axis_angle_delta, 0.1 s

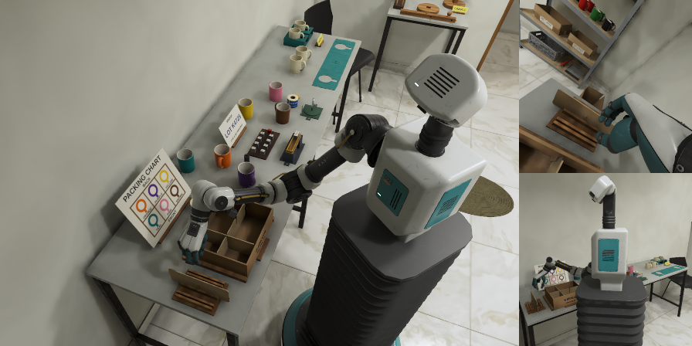R 532 -278 142, 5 4 -100, 78 63 6, 16, tips 15 31 124, 24 62 126, 7 62 125, -10 40 66, -21 40 59. Base. Camera 677 373 1227, -34 -59 -73, -87 48 1

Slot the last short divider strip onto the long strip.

position: 3.2 2.3 0.0; rotation: -0.38 0.28 0.88 0.9; gripper: 1.6; thumb: 0.0 -0.1 0.0; middle: 0.0 0.0 0.0; ring: 0.0 0.0 0.0; little: 0.0 0.0 0.0
base: 0.0 0.0 0.0
